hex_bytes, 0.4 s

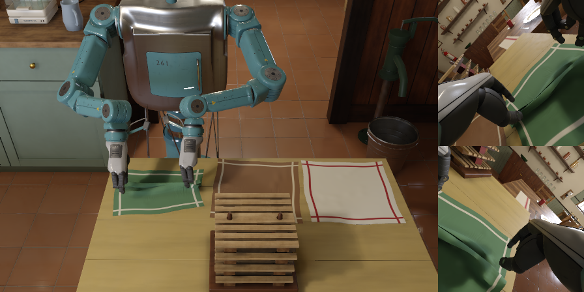R -282 929 976, 0 100 1, -2 1 -100, 14, tips 15 26 124, 15 67 126, 7 43 74. L -91 930 1003, 0 100 0, 3 0 100, 14, tips 15 -26 125, 15 -67 126, 6 -43 74. Base. Camera 1779, 0 62 78, 100 0 0

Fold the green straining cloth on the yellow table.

8038F9827800800800D928008008008008008008008008007F3603802800800800D88800800800800800800800800800800800800
